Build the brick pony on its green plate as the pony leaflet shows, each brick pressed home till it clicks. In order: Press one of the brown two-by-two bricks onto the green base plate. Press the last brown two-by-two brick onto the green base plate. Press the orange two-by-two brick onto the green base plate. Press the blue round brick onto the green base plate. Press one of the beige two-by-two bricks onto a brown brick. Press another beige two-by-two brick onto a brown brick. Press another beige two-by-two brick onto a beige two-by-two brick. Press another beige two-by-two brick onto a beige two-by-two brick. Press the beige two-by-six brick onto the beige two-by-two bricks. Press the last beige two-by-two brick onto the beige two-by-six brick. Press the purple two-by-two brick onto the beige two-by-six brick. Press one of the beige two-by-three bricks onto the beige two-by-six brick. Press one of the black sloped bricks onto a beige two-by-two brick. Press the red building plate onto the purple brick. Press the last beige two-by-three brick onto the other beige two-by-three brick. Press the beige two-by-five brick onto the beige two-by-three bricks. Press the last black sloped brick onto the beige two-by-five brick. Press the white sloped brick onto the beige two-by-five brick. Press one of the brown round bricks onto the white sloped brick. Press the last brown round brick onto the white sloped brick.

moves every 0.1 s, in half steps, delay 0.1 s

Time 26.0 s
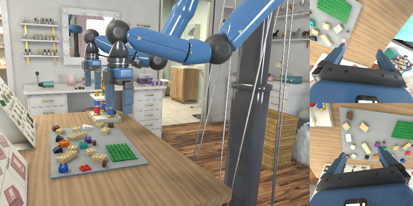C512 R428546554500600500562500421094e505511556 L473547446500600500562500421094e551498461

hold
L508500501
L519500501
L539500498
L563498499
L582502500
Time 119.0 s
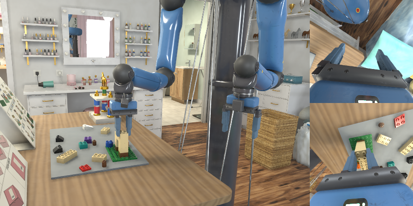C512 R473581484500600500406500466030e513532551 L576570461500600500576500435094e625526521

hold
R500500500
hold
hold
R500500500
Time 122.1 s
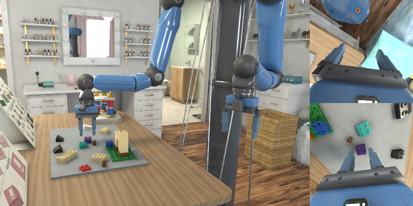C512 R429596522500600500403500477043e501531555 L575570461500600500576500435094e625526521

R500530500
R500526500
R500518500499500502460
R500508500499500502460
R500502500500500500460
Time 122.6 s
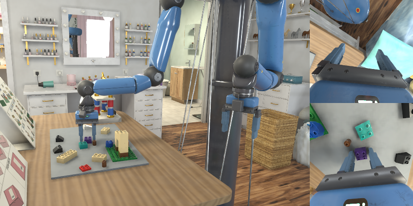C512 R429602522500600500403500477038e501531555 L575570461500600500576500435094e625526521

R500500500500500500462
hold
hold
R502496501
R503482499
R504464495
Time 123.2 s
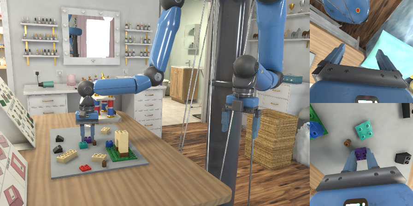C512 R429600522500600500403500477030e501531555 L575570461500600500576500435094e625526521

R519444484500498500500
R541430471501496498500
R568430452501494498500
R588436434500494500500
R597444426500492500500
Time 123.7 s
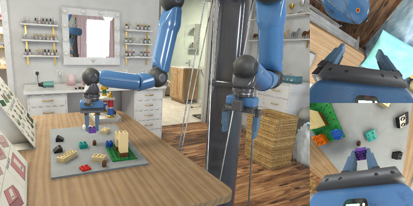C512 R443583511499600500404499473030e509532556 L575570461500600500576500435094e625526521

R599452427499492497500
R596464430499492497500
R587472435501492498500
R566482451
R543488467498498499500
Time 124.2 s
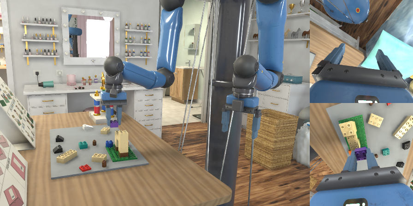C512 R467573494499600501406500466030e514533555 L575570460500600500576500435094e625526521

R522496483498498499500
R509500493
hold
hold
hold
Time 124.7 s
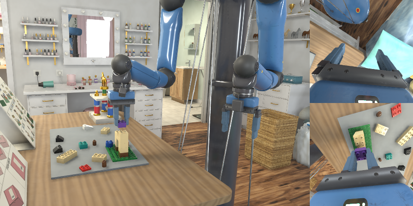C512 R470573492500600500406500466030e514533555 L575570460500600500576500435094e625526521

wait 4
R500506500
R501514498
R501520498
R500522500
R500520500
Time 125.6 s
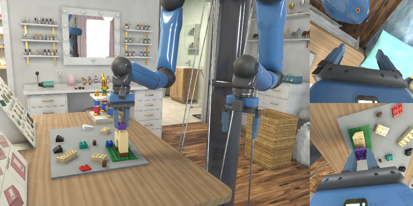C512 R470576491500600500406500466030e515533556 L575570460500600500576500435094e625526521

R501516498
R501510498
R500506500
R500506500
R500506500
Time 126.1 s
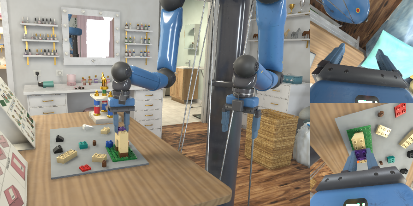C512 R470580491500600500406500466030e515533556 L575570461500600500576500435094e625526521

R500508500
R500512500
R500516500
R500520500
R500516500
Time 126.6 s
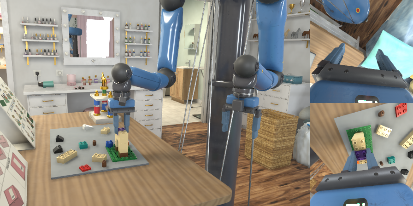C512 R470581491499600500406499466030e515533556 L576570461500600500576500435094e625526521

hold
hold
R500508500
R500502500501500498513
hold
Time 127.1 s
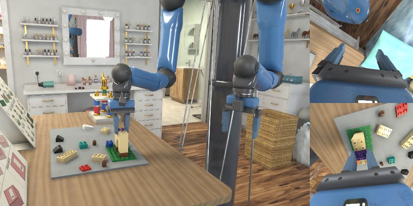C512 R470581491500600500406500466030e515533556 L575570461500600500576500435094e625526521

hold
R502500501
R502494501
R500484500
R498472499
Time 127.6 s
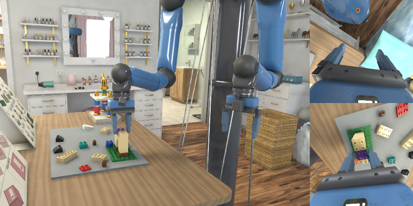C512 R470580491500600500406500466043e515533556 L575570461500600500576500435094e625526521

R498464499
R499460497500496500500
R491462490500482500500
R481468482500466500500
R469482475500448500500
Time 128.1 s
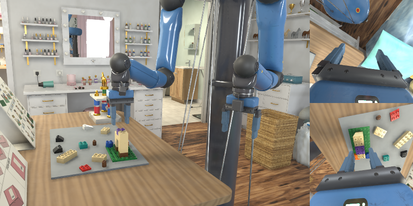C512 R468570489500600500412500453043e512532552 L575570461500600500576500435094e625526521

R462498466500434500500
R459522462500430500500
R459548462500430500500
R462574466500432500500
R465590469500438500500
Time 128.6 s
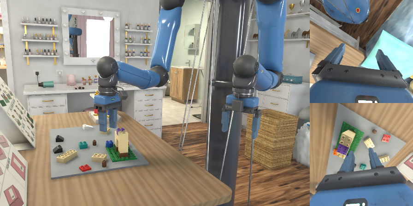C512 R456582478501600501464501407043e504529542 L575570460500600500576500435094e625526521

R473582476497452501500
R482562485497468501500
R492536493499484502500
R498516499499494502500
R500506500
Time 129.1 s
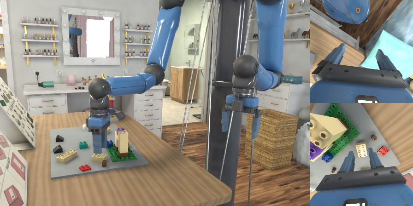C512 R452594475500600500484500401043e501528538 L575570460500600500576500435094e625526521

hold
hold
hold
R502506501
R504516500
R503526499
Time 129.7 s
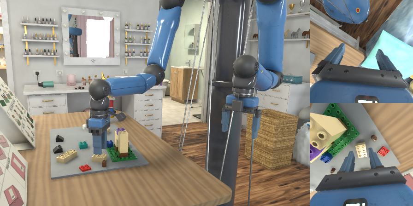C512 R453595475500600500484500401043e501528538 L575570460500600500576500435094e625526521

R501530498
R501524498
R501516498500500500460
R500508500500500500460
R500502500500500500460
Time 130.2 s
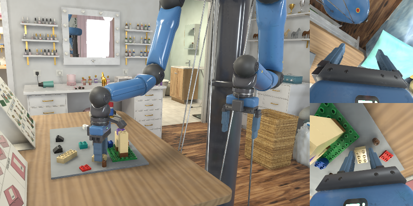C512 R453601475500600500484500401043e500527537 L575570460500600500576500435094e625526521

hold
hold
R500498500500500500466
R500496500
R499482502
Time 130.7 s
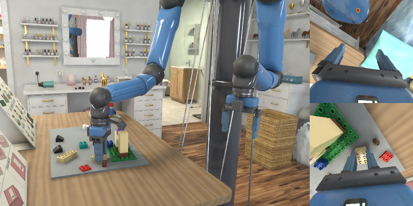C512 R453601475500600500484500401030e500527537 L575570460500600500576500435094e625526521

R501462503500504500500
R508434512500516500500
R516408525500530500500
R523394541500548500500
R530392555501566498500
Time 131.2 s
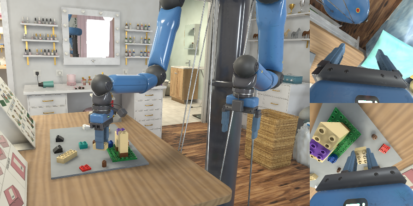C512 R456581480499600499462499407030e505530543 L575570460500600500576500435094e625526521

R534414561501574498500
R534444561503574499500
R531476557503570499500
R529502552501564498500
R523518539500550500500
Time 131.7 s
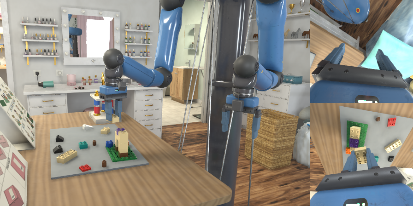C512 R464568494500600500416500446030e513532555 L575570461500600500576500435094e625526521

R516524525500532500500
R508522514500516500500
R502514505500506500500
hold
hold
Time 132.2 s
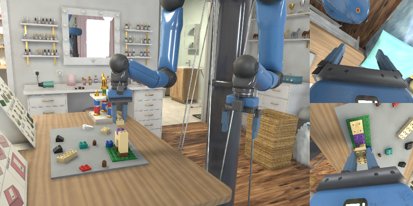C512 R467573499500600500406500465030e517533559 L575570460500600500576500435094e625526521

hold
hold
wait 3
R500506500500502500500
R501514498
R501520498
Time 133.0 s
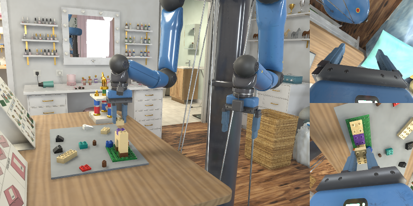C512 R467574499500600500406500466030e517533559 L575570460500600500576500435094e625526521

R500522500
R500520500
R501516498
R501510498
R500506500
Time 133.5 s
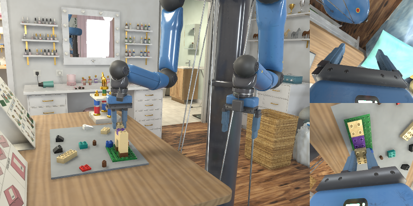C512 R467579499500600500406500466030e517533560 L575570461500600500576500435094e625526521

R500506500
R500506500
R500506500
R500512500
R500518500
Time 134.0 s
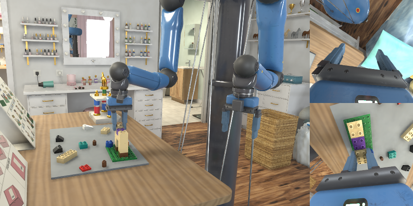C512 R467580499500600500406500466030e517533560 L575570461500600500576500435094e625526521

R500520500
hold
hold
hold
R500510500
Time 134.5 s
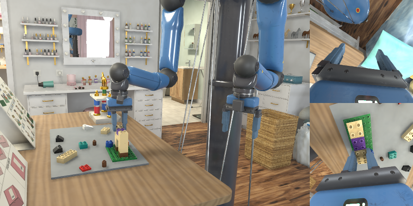C512 R467581499500600500406500466030e517533560 L576570461500600500576500435094e625526521

R500502500500500500513
R500500500
hold
hold
hold
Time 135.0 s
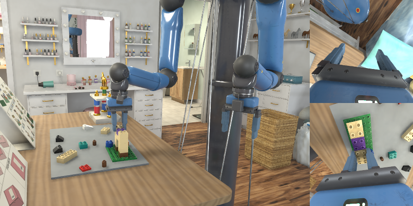C512 R467581499500600500406500466040e517533560 L575570461500600500576500435094e625526521

hold
R500498500
R500484500
R500468500
R500462500
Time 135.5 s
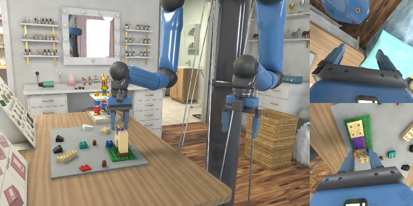C512 R467577499500600500406500466043e517533560 L575570460500600500576500435094e625526521

R495466502500496500500
R472476511500484500500
R445490519500470500500
R418504528501454498500
R398512535500442500500
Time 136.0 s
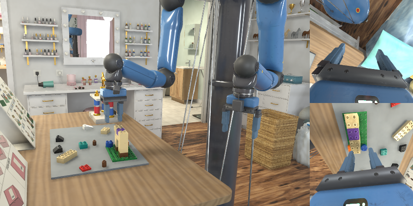C512 R453573504501600499419500441043e512533556 L575570461500600500576500435094e625526521

R390522539500436500500
R388530540502436501500
R388534540501436503500
R388536540499434502500
R390538541499434502500
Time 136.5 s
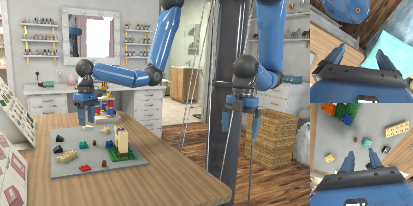C512 R422582515501600499469500405043e495529551 L575570460500600500576500435094e625526521

R390540541499436502500
R393538538501438503500
R403534533501444503500
R428530525500458500500
R453526516500472500500
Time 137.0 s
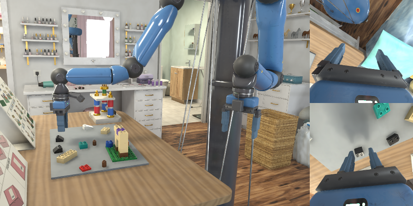C512 R399591524501600500515500401043e473518548 L575570461500600500576500435094e625526521

R476518506501486503500
R493510502501494503500
R498504499499498502500
hold
R500500500
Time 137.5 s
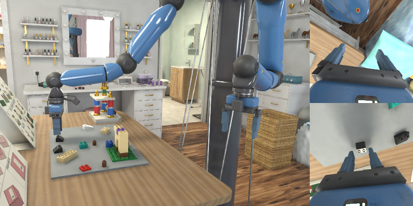C512 R395594525500600500522500403043e469516548 L575570461500600500576500435094e625526521

hold
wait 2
R502506501
R502516501
R500526500
R500530500
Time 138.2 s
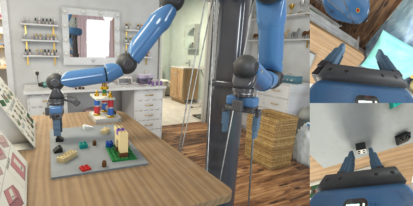C512 R395597525500600500522500403043e468515547 L575570461500600500576500435094e625526521

R502526501
R500516500500500500460
R500506500500500500460
R500502500500500500460
hold
